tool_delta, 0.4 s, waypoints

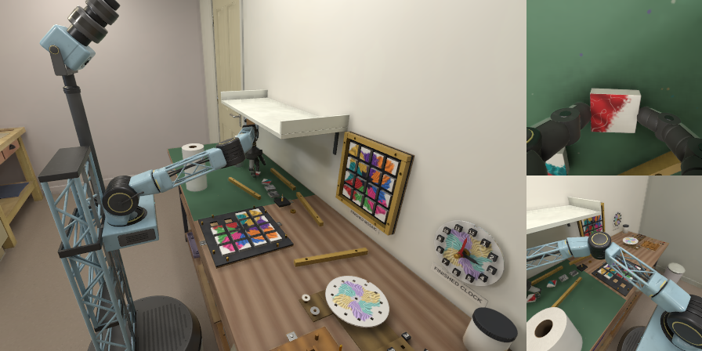R -42 737 1657, 13 99 -1, 26 -2 96, 50, tips 0 -37 176, 30 120 161, 0 36 178, -30 119 162. Base. Camera 1734, 0 42 91, 100 -1 0

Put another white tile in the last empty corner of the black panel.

R496477465500501489485t500506499i500488509m500492498r500488509 B500500500
